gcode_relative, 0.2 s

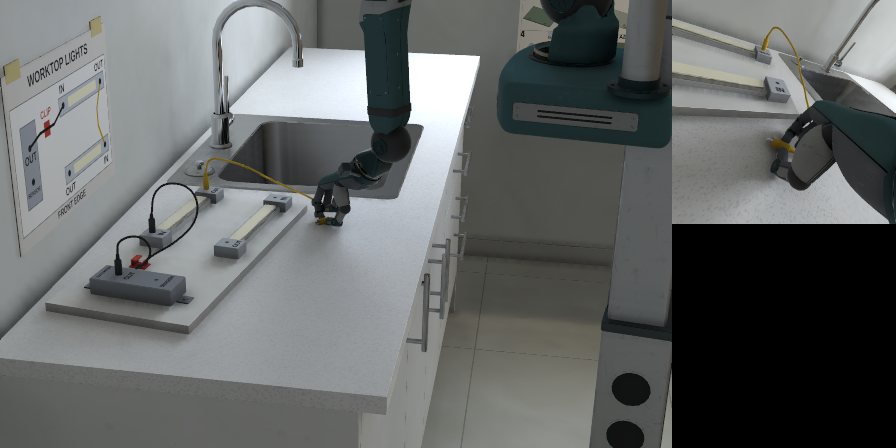R 525 -124 -5, 18 20 -96, 79 -61 2, 1, tips 17 35 105, 19 57 107, 6 44 65. Base. Camera -142 1762 818, 30 -88 -38, -95 -32 0

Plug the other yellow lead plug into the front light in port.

G91 G1 X7.1 Y0.9 Z0.8 A7.7 B-6.2 C-9.9 S0.5
